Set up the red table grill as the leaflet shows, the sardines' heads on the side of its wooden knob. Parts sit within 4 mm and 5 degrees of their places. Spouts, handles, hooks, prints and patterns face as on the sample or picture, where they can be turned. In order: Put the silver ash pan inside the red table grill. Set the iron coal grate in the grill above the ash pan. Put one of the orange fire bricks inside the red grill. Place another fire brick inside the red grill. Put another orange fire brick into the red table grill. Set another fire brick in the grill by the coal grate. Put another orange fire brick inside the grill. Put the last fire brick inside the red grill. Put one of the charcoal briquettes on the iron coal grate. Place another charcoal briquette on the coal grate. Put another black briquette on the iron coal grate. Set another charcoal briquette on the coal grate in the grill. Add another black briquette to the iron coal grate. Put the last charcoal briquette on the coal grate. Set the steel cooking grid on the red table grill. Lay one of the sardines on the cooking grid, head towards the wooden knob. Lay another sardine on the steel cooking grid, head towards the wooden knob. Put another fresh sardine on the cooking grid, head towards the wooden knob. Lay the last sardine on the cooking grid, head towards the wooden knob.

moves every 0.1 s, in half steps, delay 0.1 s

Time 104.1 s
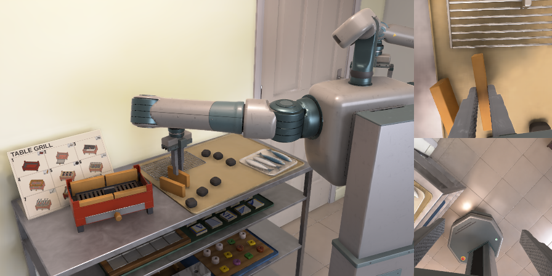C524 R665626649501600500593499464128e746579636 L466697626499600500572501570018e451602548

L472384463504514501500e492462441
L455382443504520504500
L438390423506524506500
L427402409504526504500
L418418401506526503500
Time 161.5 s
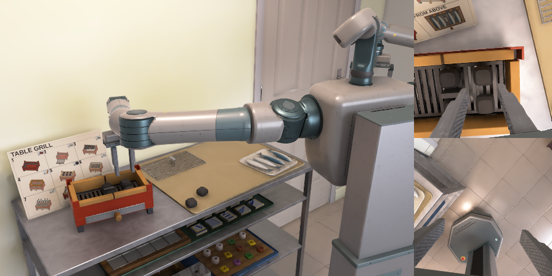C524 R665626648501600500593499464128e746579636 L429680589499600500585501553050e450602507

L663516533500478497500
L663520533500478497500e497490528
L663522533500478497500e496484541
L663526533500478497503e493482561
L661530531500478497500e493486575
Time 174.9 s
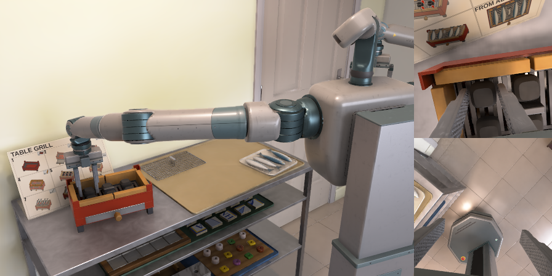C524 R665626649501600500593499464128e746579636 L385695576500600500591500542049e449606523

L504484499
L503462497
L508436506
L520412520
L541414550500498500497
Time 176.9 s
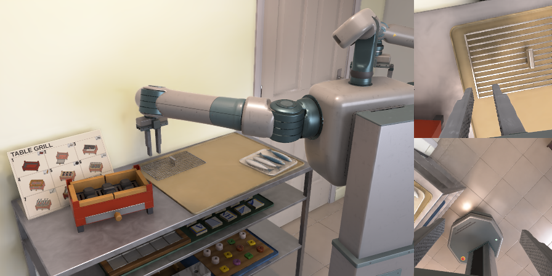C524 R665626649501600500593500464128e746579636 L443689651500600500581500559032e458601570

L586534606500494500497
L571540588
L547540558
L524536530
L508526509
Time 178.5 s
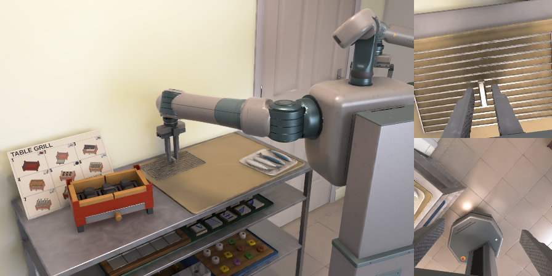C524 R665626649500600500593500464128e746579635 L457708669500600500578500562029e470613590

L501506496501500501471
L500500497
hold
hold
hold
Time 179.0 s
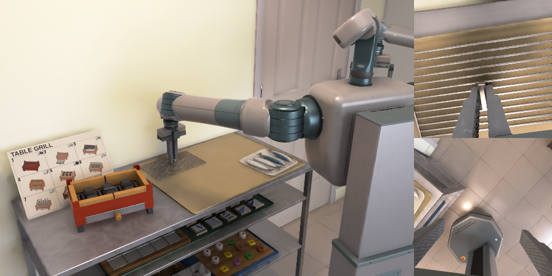C524 R665626649500600500593500464128e746579635 L457710669500600500578500562012e470613590

hold
L500480497
L500458497
L501422496
L501394490501502499500
L503368480500504500500
L500356466500506500500e476420462
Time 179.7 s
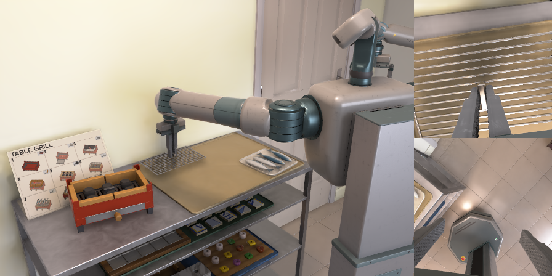C524 R665626649500600500593500464128e746579635 L457698668500600500579500562012e466604585

L502360442500508500500
L499376414499508499500
L496412383499508499500
L489444361499508499500
L473472351499508499500
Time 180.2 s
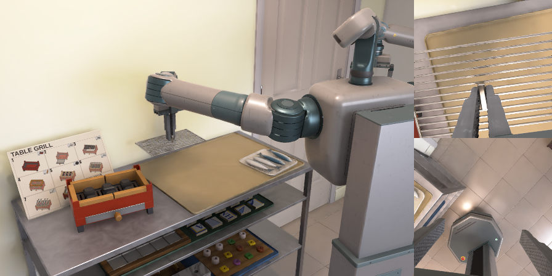C524 R665626649500600500593500464128e746579635 L456672650499600500582500557012e457591565

L457484351499508499500
L438488356499508499500
L427488361499508499500
L418488367500510500500e485514377
L413488373500510500500
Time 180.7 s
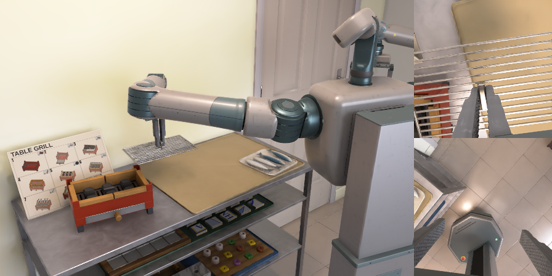C524 R665626649500600500593500464128e746579636 L445669623500600500586500552012e450594535

L406488377500508500500
L403488380499508499500
L400490382499508501500
L398492384499508501500
L398496387499506501500
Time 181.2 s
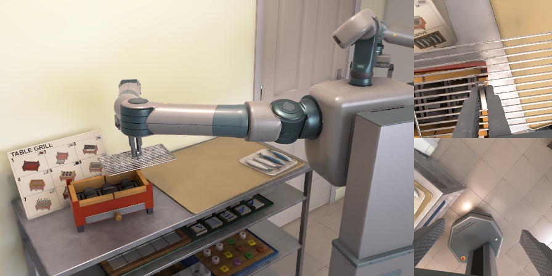C524 R665626649500600500593500464128e746579636 L424668597500600500589499546012e450599514

L404504389500506500500
L420516408
L439526428
L466530457
L486526480
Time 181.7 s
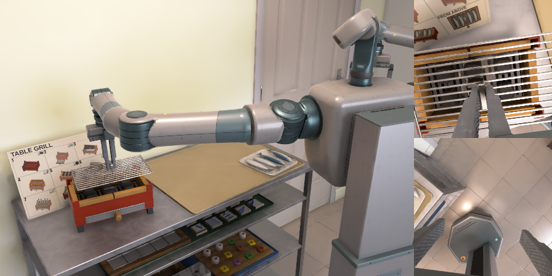C524 R665626648501600500593500464128e746579636 L406672577501600501590499543012e451603504

L499516496
hold
hold
hold
hold
hold
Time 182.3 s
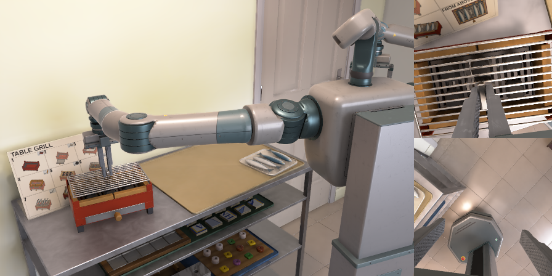C524 R665626649501600500593499464128e746579636 L405675576501600500590499543012e451603504

L504492499
L506492500
hold
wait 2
L503500497
L501508496499500501500
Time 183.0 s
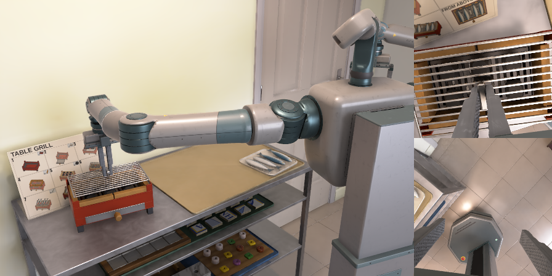C524 R665626649501600500593499464128e746579636 L405675576501600500590499543012e451603504

L501516496
L503520497
L503520497
L503516497
L503508500501500501500
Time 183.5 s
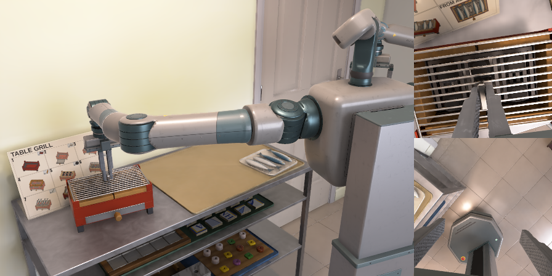C524 R665626649501600500593499464128e746579636 L405680576500600500590500543012e451604504

hold
L504496499
hold
hold
hold
L501496499500500500514
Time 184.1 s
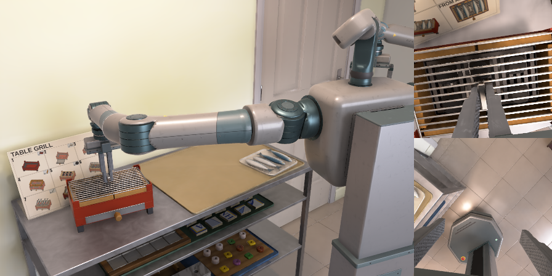C524 R665626649501600500593499464128e746579636 L405681576500600500590500543012e451604504

hold
hold
L504498499
L503486497
L503466497
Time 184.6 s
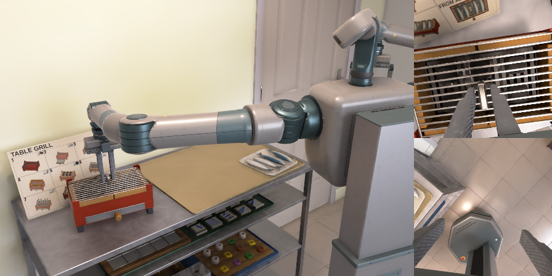C524 R665626649500600500593500464128e746579636 L405681576500600500590500543026e451604504

L508436503
L524410513
L554412528
L592438550
L620474567499498501500e497486523
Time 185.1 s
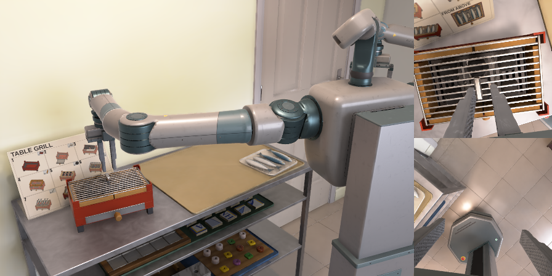C524 R665626648501600500593499464128e746579636 L410667579499600500590500543026e451603504

L634500575e496484533
L638514580499496499503e494480542
L641522580e493480552
L640524578500496497503
L640522578501496499500
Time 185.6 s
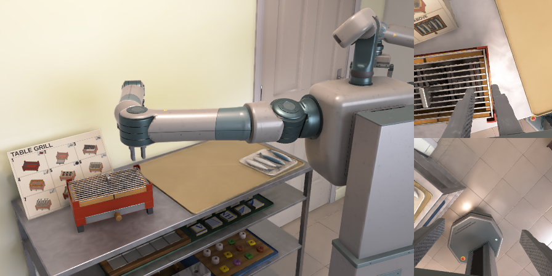C524 R665626649501600500593499464128e746579636 L438668595499600499590502544030e450599512

L640524578
L641524580501496499500
L641524580e501474606
L641522580500496497503
L640522578500496497500
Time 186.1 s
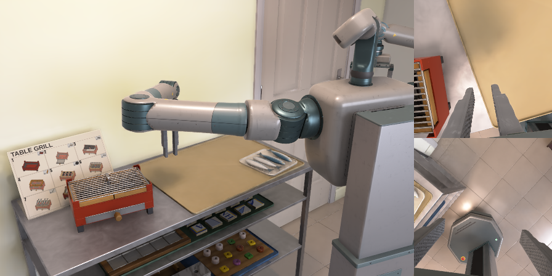C524 R665626649501600500593499464128e746579636 L467673612498600499588502547033e449594533

L638522577501496499500
L637524578501496499500e527484632
L637524578501496499500
L637522578501496499500
L638522577501496499503
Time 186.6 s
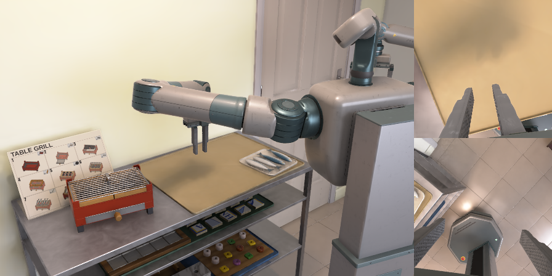C524 R665626649501600500593499464128e746579636 L496678630499600499587501550033e456591562

L637522578e563504640
L637522578501496499500e573506639
L637522578e582504633
L638524577501496499500e589514629
L637522578501496499503e596516622
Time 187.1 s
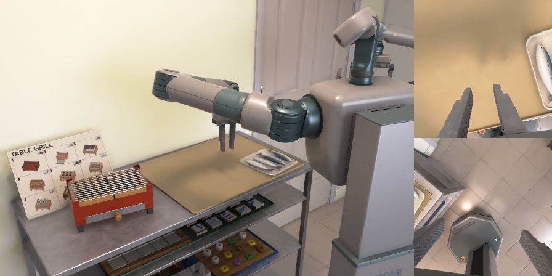C524 R665626649501600500593499464128e746579636 L525684647499600499585501552036e471592591

L636524577e604518616
L636526577501496499500
L634526578
L636526577504496499500
L634528575
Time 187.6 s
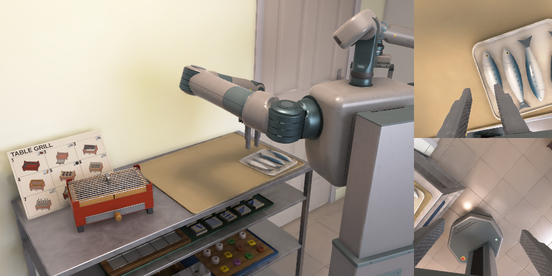C524 R665626649500600500593500464128e746580636 L557690666499600499584501554039e495597614

L631532575503496500503
L630536574
L617540567501498499500
L597542555
L565540537
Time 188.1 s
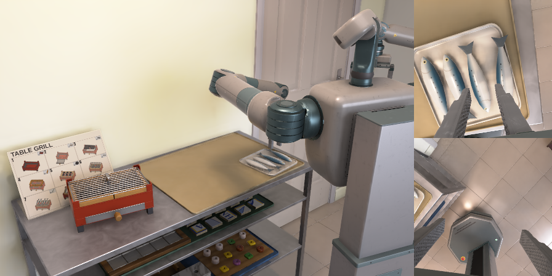C524 R666626649500600500593500464128e746579636 L582697680500600499583501556042e522606628

L531536520
L508526506
L500514500
hold
hold
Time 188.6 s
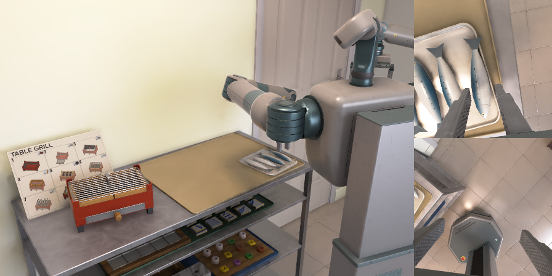C524 R665626649500600500593500464128e746579636 L588703684500600500583500556042e527610629

hold
hold
L497498497
hold
L494498497
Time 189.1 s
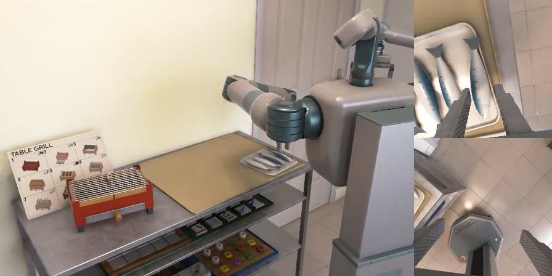C524 R665626649500600500593500464128e746579636 L588704684500600500583500556042e527610629

L493500496
L493500496
hold
hold
hold
L496516496
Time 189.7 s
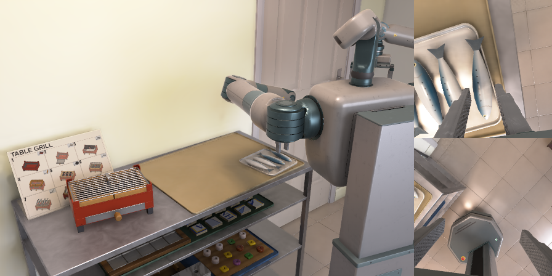C524 R665626649500600500593500464128e746579636 L587704683500600500583500556042e526610629

L494532494500502500500
L494542494e508526500
L497536497e513520501
L500522497
L500510497500500500497
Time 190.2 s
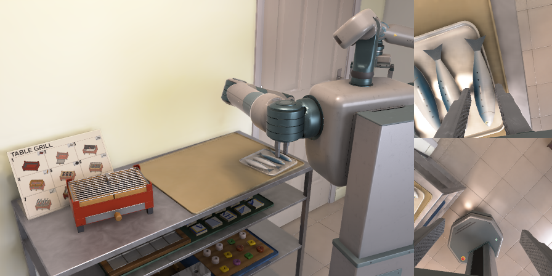C524 R665626649500600500593500464128e746579636 L587710683500600500583500555042e527614629

hold
hold
L497498497500500500497
hold
L497498497500500500497
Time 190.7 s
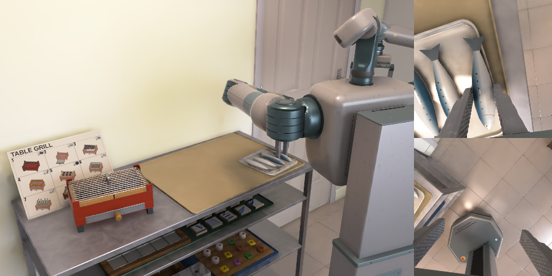C524 R665626649500600500593500464128e746579636 L587711683500600500583500555036e528614629

hold
L500498497503500500497
hold
hold
L497496497500500500500
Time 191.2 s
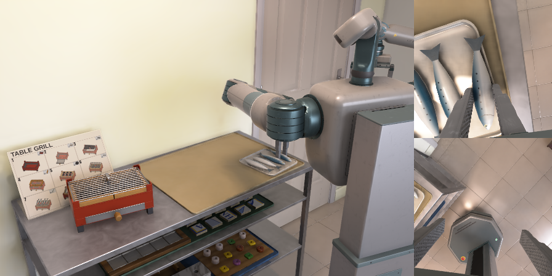C524 R665626649500600500593500464128e746579636 L587711683500600501583500555033e527614629

L497480497
L493460496
L470434487
L442422476
L405422464500500500497
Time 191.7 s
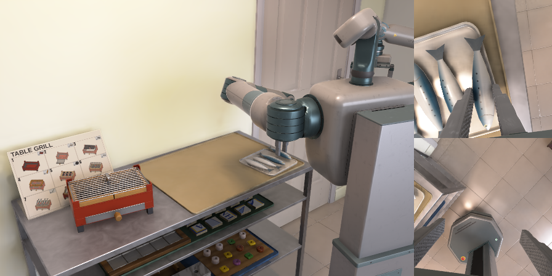C524 R665626649500600500593500464128e746579636 L584705682500600500583500555032e522608628

L378434454499502499500
L360448450
L353460446499504499500
L352470442499504501500
L353474437499504501500e387478418
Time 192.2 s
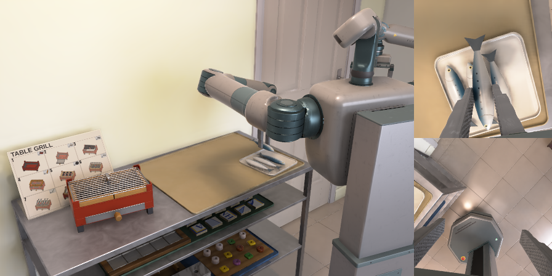C524 R665626649500600500593500464128e746579636 L558692673501600501584499554032e495600615

L354476433499504501500e393480412
L357478428500504500500e398482406
L359478423500504500500e401480395
L363478419500504500500
L364476415497504500500
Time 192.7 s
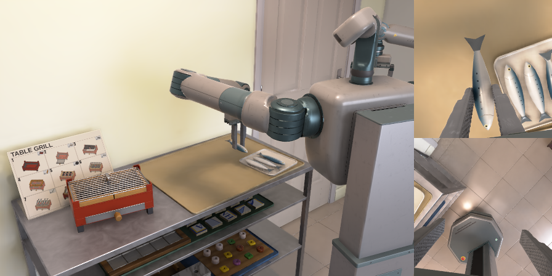C524 R665626649500600500593500464128e746580635 L527688659500600501586499551032e473595593

L367476412497504500500
L367476409499504501500
L370478406499504501500e435492373
L372478405499504501500
L373476404500504500500
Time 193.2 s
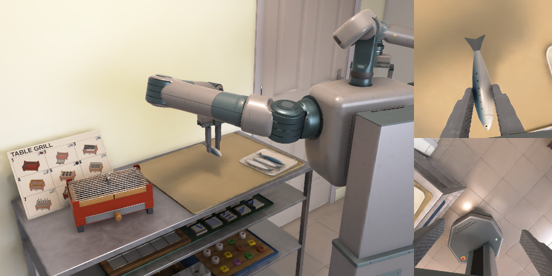C524 R665626649500600500593500464128e746579635 L496683638500600501588500548032e457593565

L376478401500504500500
L376476401500504500500
L377478399499504501500e476510371
L377478399499504501500e485508377
L379480398499504501500
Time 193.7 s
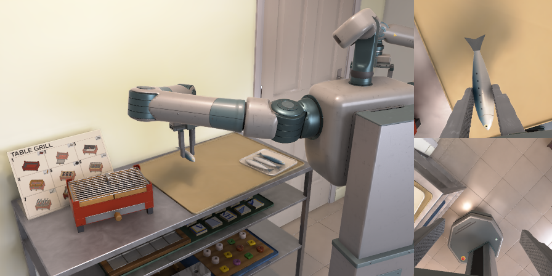C524 R665626649500600500593500464128e746579636 L472679619500600501589499546032e449596535

L379480398499504501500
L379482398499504501500
L379484398
L379488398499502501500
L383494402499502501500
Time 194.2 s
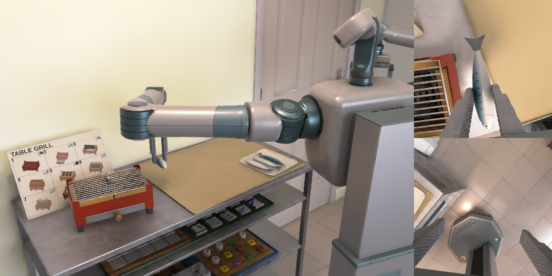C524 R665626649500600500593500464128e746579636 L445675598500600501590499543032e450601511

L398504415
L421516432
L452522457
L477524480
L496518493
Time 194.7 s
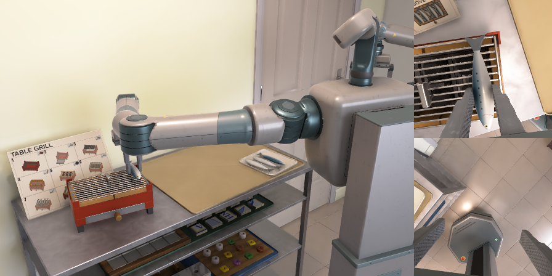C524 R665626648500600500593500464128e746579636 L427678583500600500590500543032e452604502

hold
hold
hold
hold
hold
hold
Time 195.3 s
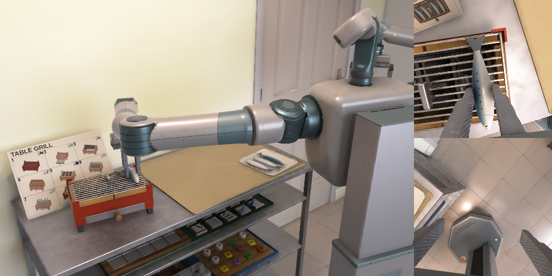C524 R665626649501600500593500464128e746579636 L427680583500600500590500543032e452604502

L504496501
L507496501
hold
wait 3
L501502499
L500508497503498500500
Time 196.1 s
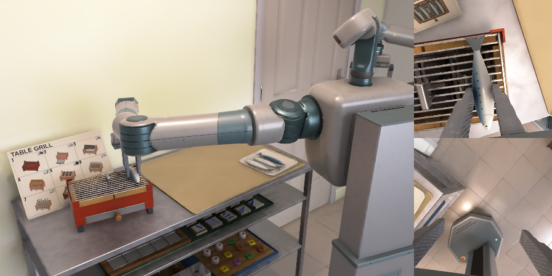C524 R665626649501600500593500464128e746579636 L427680583500600500590500543032e451604502

L500514497
L501514496
hold
hold
L503500500
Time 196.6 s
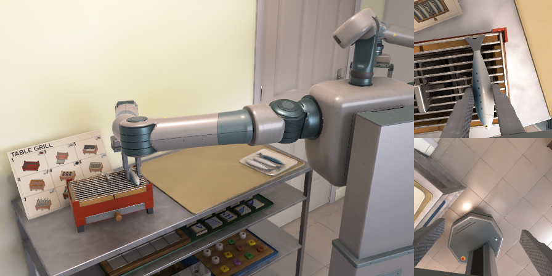C524 R665626649501600500593500464128e746579636 L427683583500600501590500544032e452605501

hold
hold
L501498499
L501498499500500500509
hold
hold
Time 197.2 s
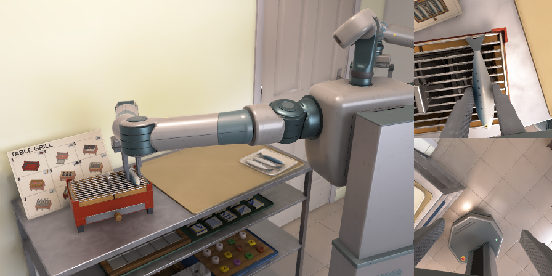C524 R665626649501600500593499464128e746579636 L427683583500600501590500544041e452605501

hold
L503486497
L504464499
L517442514
L541428538
L569436567500498500500
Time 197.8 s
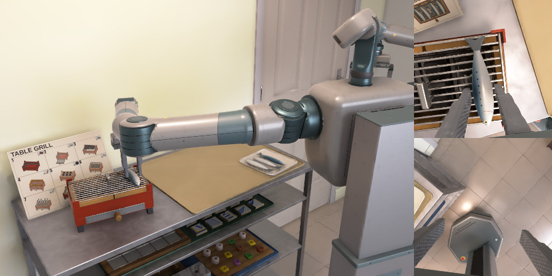C524 R665626648501600500593499464128e746579636 L428677584500600501590500544041e451604502

L593458591500496500500e488466579
L606484603499494499500e487462598
L611504609500492500500e490462609
L616516608500492500500
L620520604500492500500
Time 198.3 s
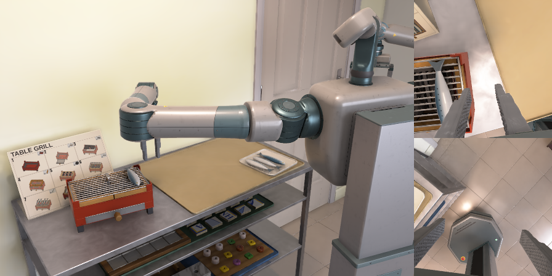C524 R665626649501600500593499464128e746579636 L448671604499600500588500547041e449597521

L624522599501492499500
L628524592501492499500e511482622
L630524588501492499500
L634524584501492499500
L637522581501490499500
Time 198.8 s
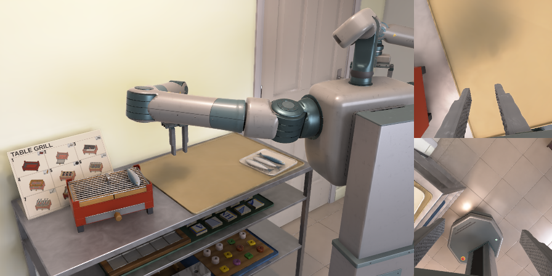C524 R665626649501600500593499464128e746579636 L477677627499600500585500553041e451593547

L638524577501490499500e539496633
L638524574501492499500e546494632
L640524570500492500500
L641522568501492499500
L643522567501492499500
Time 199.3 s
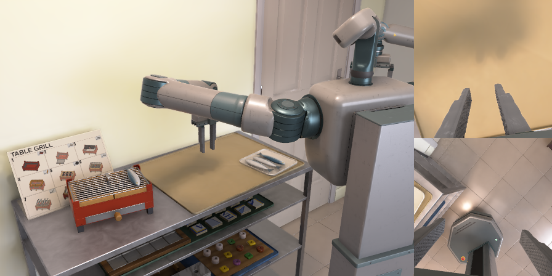C524 R665626649501600500593500464128e746579636 L507682643499600500581501558041e461593575

L644524565501492499500e577508623
L644524563501490499500
L644526563500490500500
L643526561501492499500
L644528563501492499500
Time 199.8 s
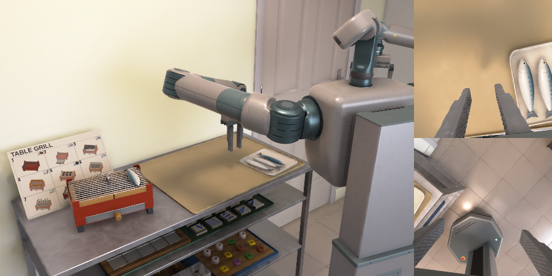C524 R665626649500600500593500464128e746580636 L534688656499600500577501563041e480595601

L643530561501492499500
L641532560501492499500e617528592
L638536560501494499500
L623540553503496500500
L600546541
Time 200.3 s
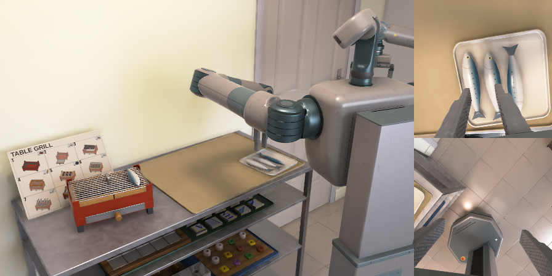C524 R665626649500600500593500464128e746579636 L565695670500600499574500567041e504602620

L568544528
L535538513
L513526504
L501514499501500499500
hold
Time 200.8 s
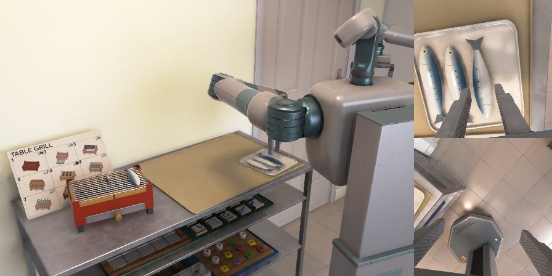C524 R665626649500600500593500464128e746579636 L576703675500600500573500568041e513608625

hold
hold
hold
hold
hold
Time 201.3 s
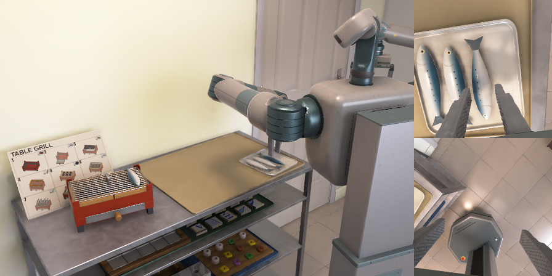C524 R665626649500600500593500464128e746579636 L576704675500600500573500568041e513608625

L496498496
hold
L496498496
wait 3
L499518499
L500534497
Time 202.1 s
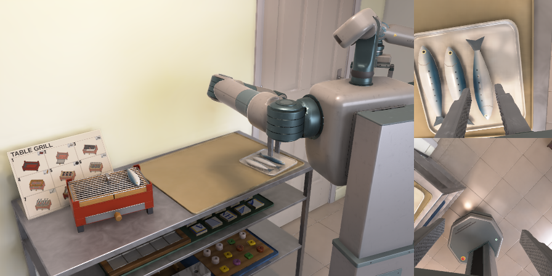C524 R665626649500600500593500464128e746579636 L576704675500600500573500568041e513608624

L500544497
L500538497
L500524497
L499510499500500500497
hold
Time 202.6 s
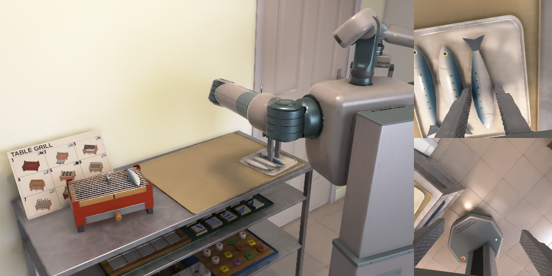C524 R665626649500600500593500464128e746579636 L576711675500600500574500568041e514613625

L499498496500498500497
L499498496
L500498497500500500497
L499498499
L499496499
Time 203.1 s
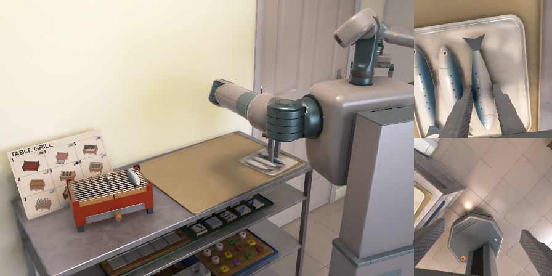C524 R665626649500600500593500464128e746579636 L576711675500600500573500568034e514613625

L497480497
L496460496501500499497
L484430493
L468408487
L436398476500502500500e441432472
